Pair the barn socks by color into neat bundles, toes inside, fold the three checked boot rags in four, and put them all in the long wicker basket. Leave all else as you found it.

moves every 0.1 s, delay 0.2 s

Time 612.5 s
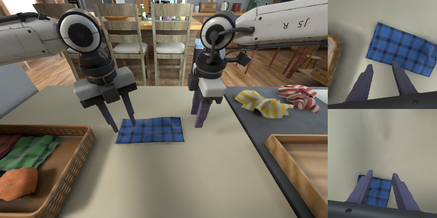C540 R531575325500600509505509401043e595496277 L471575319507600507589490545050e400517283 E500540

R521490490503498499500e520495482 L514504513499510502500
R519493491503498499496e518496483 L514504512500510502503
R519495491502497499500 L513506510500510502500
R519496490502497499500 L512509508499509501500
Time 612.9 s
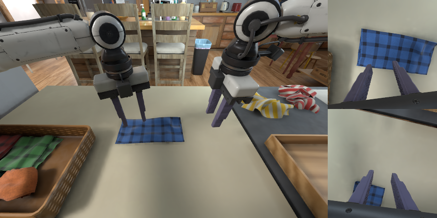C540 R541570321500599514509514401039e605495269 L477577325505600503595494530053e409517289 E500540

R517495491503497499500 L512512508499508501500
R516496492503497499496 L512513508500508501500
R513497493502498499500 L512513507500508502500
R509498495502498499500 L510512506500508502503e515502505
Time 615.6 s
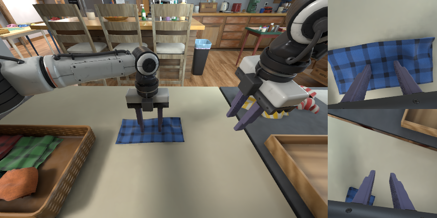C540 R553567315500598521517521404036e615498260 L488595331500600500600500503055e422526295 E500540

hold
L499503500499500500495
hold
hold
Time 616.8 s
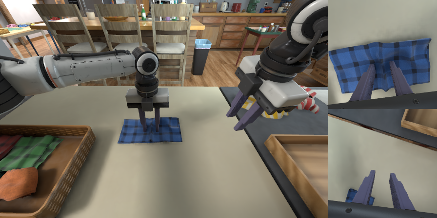C540 R553567315500598521517521404036e615498260 L488595331500600500600500503036e422526295 E500540

hold
hold
L500503500499500500495
hold
hold
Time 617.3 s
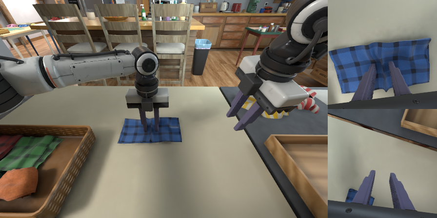C540 R553567315500598521517521404036e615498260 L488595331500600500600500503027e422526295 E500540

hold
L500503500500500500496
hold
hold
hold
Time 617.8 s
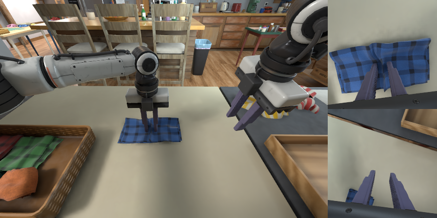C540 R553567315500598521517521404036e615498260 L488595331500600500600500503023e422526295 E500540

L500503500500500500494
hold
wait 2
L499503500499499500495
hold
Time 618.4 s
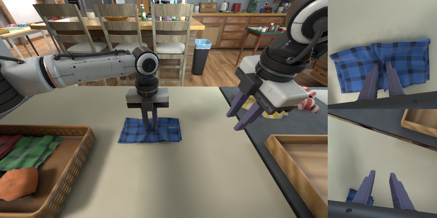C540 R553567315500598521517521404036e615498260 L488595331500600500600500502018e422526295 E500540

L500503500500500500500
hold
L500503500500500500493
L500503500500500500493
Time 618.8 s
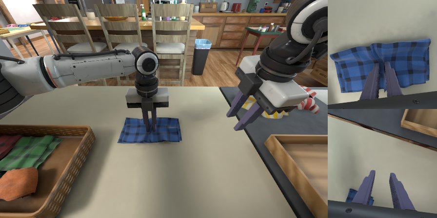C540 R553567315500598521517521404036e615498260 L488595331500600500600500503013e422526295 E500540

hold
hold
L499503499499500500495
hold
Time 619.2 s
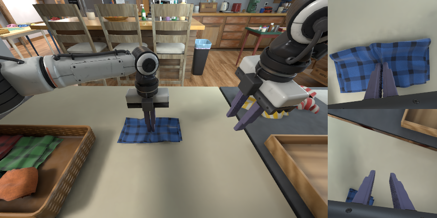C540 R553567315500598521517521404036e615498260 L488595332500600501600500503004e422526295 E500540

hold
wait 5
L499503500500500501510
L499502500500500501508
hold
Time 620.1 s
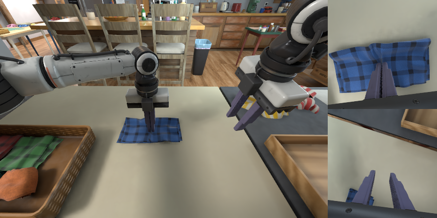C540 R553567315500598521517521404036e615498260 L488595331500600500600500503002e422526295 E500540

hold
hold
hold
L500502500499500500506
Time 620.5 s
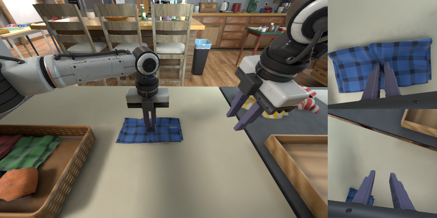C540 R553567315500598521517521404036e615498260 L488595331500600500600500503010e422526295 E500540

hold
L500502500500500500500
hold
L499502499500500500506
hold
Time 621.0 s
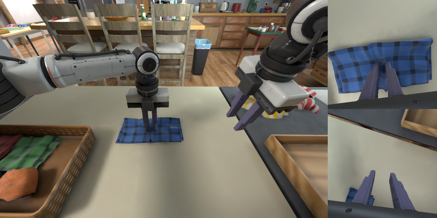C540 R553567315500598521517521404036e615498260 L488595331500600500600500503015e422526295 E500540

L500502500
hold
L500502500500500500505
hold
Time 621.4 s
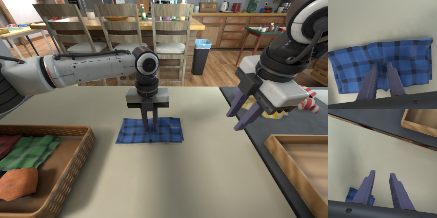C540 R553567315500598521517521404036e615498260 L488595331500600500600500503021e422526295 E500540

hold
hold
L499502500499500500506
hold
hold
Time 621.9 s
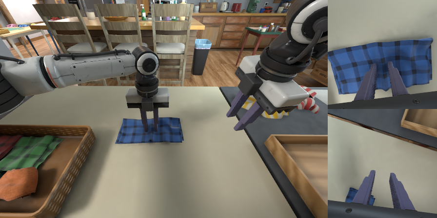C540 R553567315500598521517521404036e615498260 L488595331500600500600500503032e422526295 E500540

hold
L500502500500500500506
hold
hold
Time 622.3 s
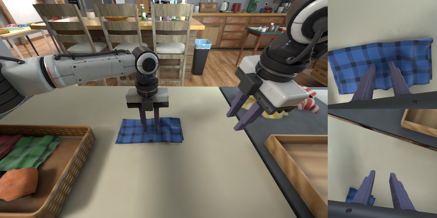C540 R553567315500598521517521404036e615498260 L488595331500600500600500503037e422526295 E500540

hold
L500501500500500500504
L500498500
L500496500500500500525
hold
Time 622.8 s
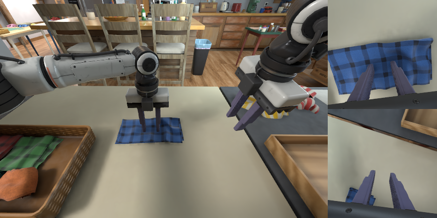C540 R553567315500598521517521404036e615498260 L488595331500600500600500503041e422526295 E500540

L500498500500500500527
hold
L500499500
hold
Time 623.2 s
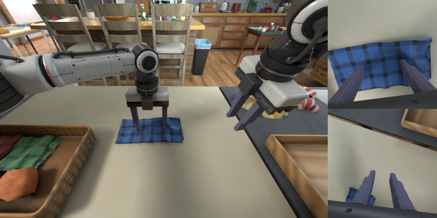C540 R553567315500598521517521404036e615498260 L488594331500600500600500503089e422526295 E500540

L500500500500500500512
L500502500
L500504500
L500506500
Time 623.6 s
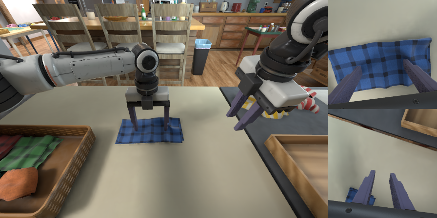C540 R553567315500598521517521404036e615498260 L488594331500600500600500503101e422526295 E500540

L500505500e501498500
hold
hold
hold
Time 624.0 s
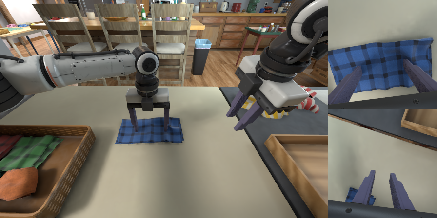C540 R553567315500598521517521404036e615498260 L488595332500600500600500503101e422525295 E500540

L500503500500500500495
hold
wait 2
L499503499500500500494
hold
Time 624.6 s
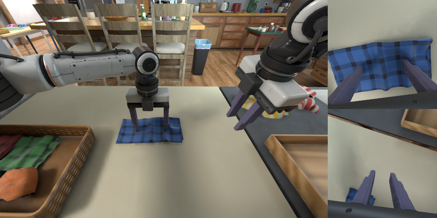C540 R553567315500598521517521404036e615498260 L488595332500600500600500503097e422525295 E500540

hold
hold
L500503500499500500495
hold
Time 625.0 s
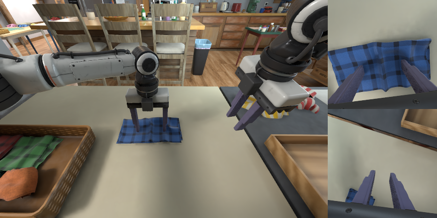C540 R553567315500598521517521404036e615498260 L488595331500600501600500502091e422525295 E500540

hold
hold
L500503500500500500495
hold
hold
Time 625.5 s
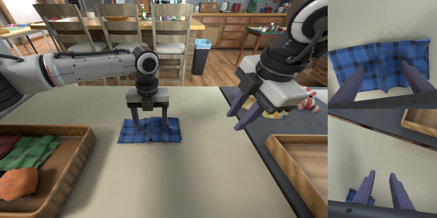C540 R553567315500598521517521404036e615498260 L488595332500600500600500503081e422525295 E500540

hold
L499503499500500500495
hold
L500503500
hold
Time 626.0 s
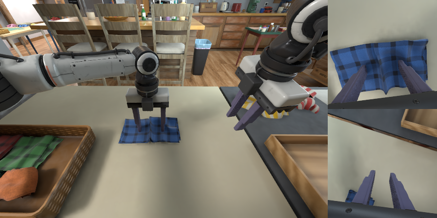C540 R553567315500598521517521404036e615498260 L488595331500600501600500502076e422525295 E500540

L500503500499499500495
hold
L499503499500500500500
hold
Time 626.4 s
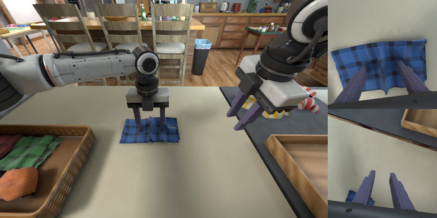C540 R553567315500598521517521404036e615498260 L488595332500600500600500503071e422525295 E500540

hold
hold
L500503500499500500494
hold
hold
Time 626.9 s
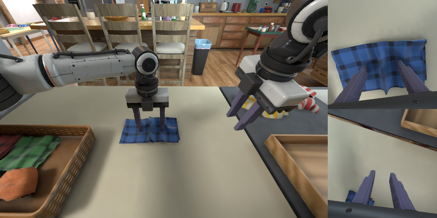C540 R553567315500598521517521404036e615498260 L488595331500600500600500503071e422525295 E500540

hold
hold
hold
L500503499500500500495
hold
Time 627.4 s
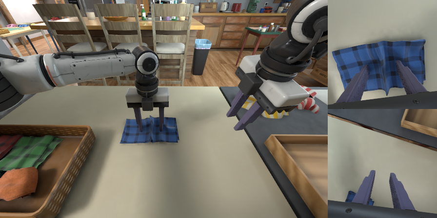C540 R553567315500598521517521404036e615498260 L488595332500600500600500503066e422525295 E500540

hold
hold
L500503499500500500495
hold
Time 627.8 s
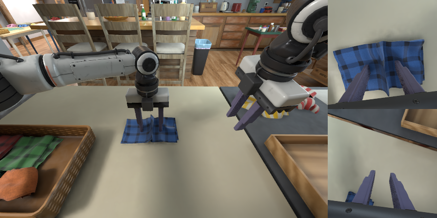C540 R553567315500598521517521404036e615498260 L488595332500600500600500503061e422525295 E500540

hold
L499503500499500500500
L499503500499500500494
hold
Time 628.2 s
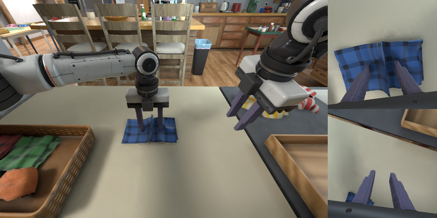C540 R553567315500598521517521404036e615498260 L488595331500600500600500503056e422525295 E500540

L500503499
hold
L500503499500500500495
hold
hold
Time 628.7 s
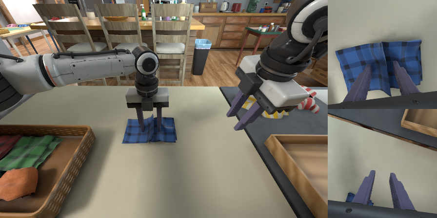C540 R553567315500598521517521404036e615498260 L488595331500600500600500503045e422525295 E500540

hold
L500503500499500500494
hold
hold
hold
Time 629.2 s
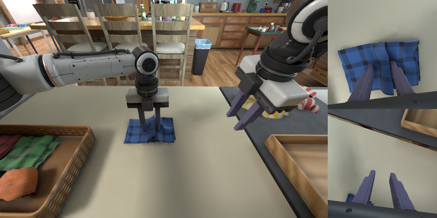C540 R553567315500598521517521404036e615498260 L488595331500600500600500503040e422525295 E500540

L500503500500500500495
hold
hold
hold
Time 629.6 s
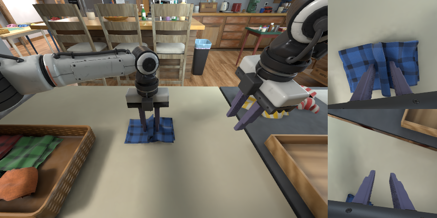C540 R553567315500598521517521404036e615498260 L488595331500600500600500503035e422525295 E500540

L500503500500500500495
hold
hold
hold
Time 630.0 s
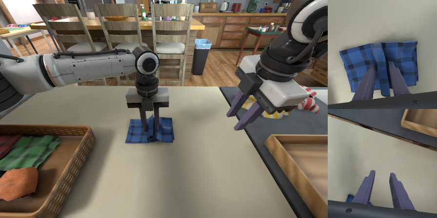C540 R553567315500598521517521404036e615498260 L488595332500600500600500503030e422525295 E500540

L499503499500500500494
hold
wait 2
L500503500499500500494
hold
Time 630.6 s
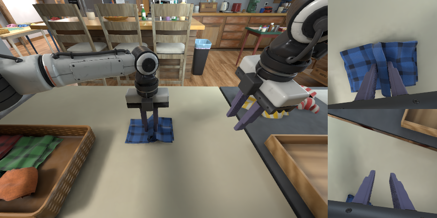C540 R553567315500598521517521404036e615498260 L488595331500600501600500503025e422525295 E500540

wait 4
L500502500500500500496
L500500500500500500491
L500499500
L500498500500500500490
L500497500
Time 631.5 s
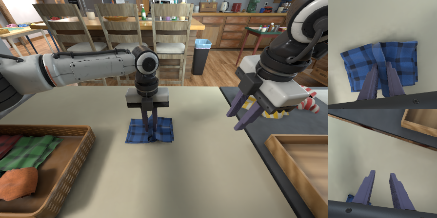C540 R553567315500598521517521404036e615498260 L488594331500600500600500503019e422525295 E500540

L500497500500500500495
hold
hold
hold
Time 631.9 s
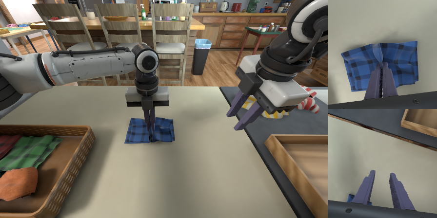C540 R553567315500598521517521404036e615498260 L488593331500600500600500503003e422525294 E500540

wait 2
L500496499
L499491499
L499486499
L499484499
L499482500
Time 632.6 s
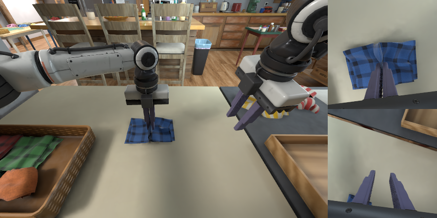C540 R553567315500598521517521404036e615498260 L488590331500600500600500503003e422523294 E500540

L499481499
L497480498
L496478497
L496477497
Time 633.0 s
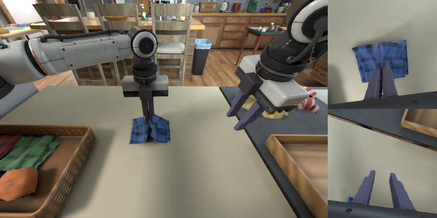C540 R553567315500598521517521404036e615498260 L487582330500600500600500503003e421519293 E500540

L495477496e498486496
L494477496
L493478495
L489481493499501500500
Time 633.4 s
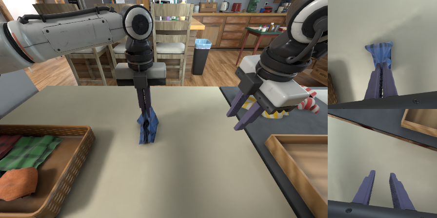C540 R553567315500598521517521404036e615498260 L485571329500600500600500503003e420514292 E500540

L484483491500501499500
L481485489500501499500
L480486488500502499500
L483488490499502499500
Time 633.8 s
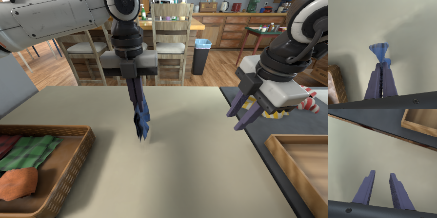C540 R553567315500598521517521404036e615498260 L478564325502600501600498502003e413511288 E500540

L486491492499501499500
L493495495
hold
L500500500
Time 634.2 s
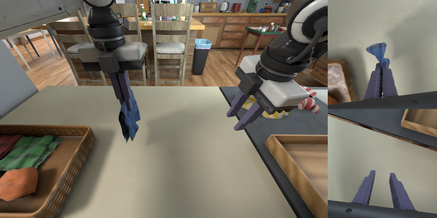C540 R553567315500598521517521404036e615498260 L473560321503600500600497500003e407511285 E500540

hold
hold
hold
hold
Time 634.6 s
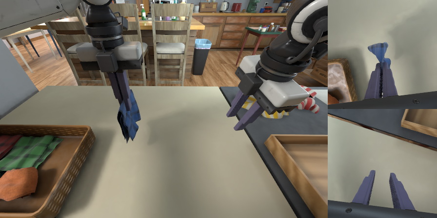C540 R553567315500598521517521404036e615498260 L473560321503600500600497500003e407511285 E500540

hold
hold
hold
hold
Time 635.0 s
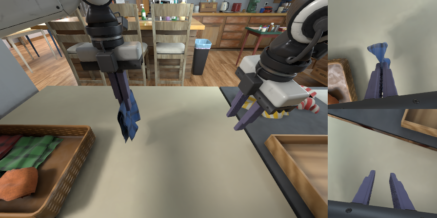C540 R553567315500598521517521404036e615498260 L473560321503600500600497500003e407511285 E500540

hold
hold
hold
hold
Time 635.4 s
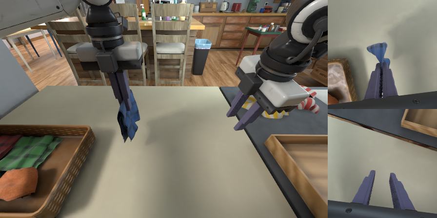C540 R553567315500598521517521404036e615498260 L473560321503600500600497500003e407511285 E500540

L492501495500500498500
L484502489500500497500
L476502484500500496500e470504483
L472502481500500497500
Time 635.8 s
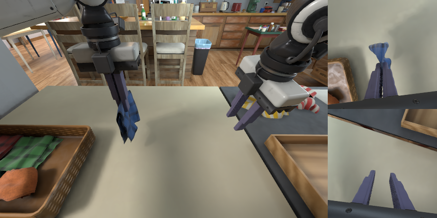C540 R553567315500598521517521404036e615498260 L469560319505600500600495500003e402512283 E500540

L470502480499500497500
L469503482499500497500
L468505485499500496500
L468506487499501495500
